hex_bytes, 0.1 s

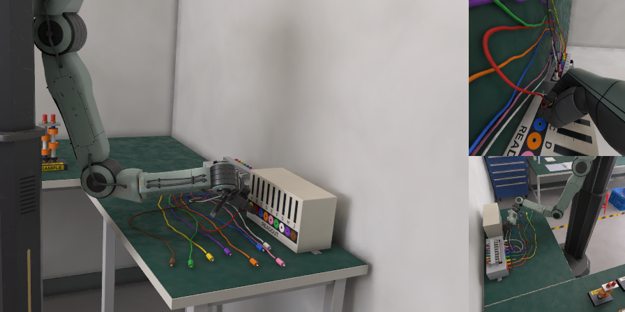R 100 611 1685, 71 60 38, -47 0 88, 0, tips 23 46 148, 22 71 150, 8 54 76, -14 52 67. Base. Camera 663, 2 26 97, 100 -8 0

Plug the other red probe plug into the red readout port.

81C8157DA800800800FFF800800800800800800800800800800800800800800800
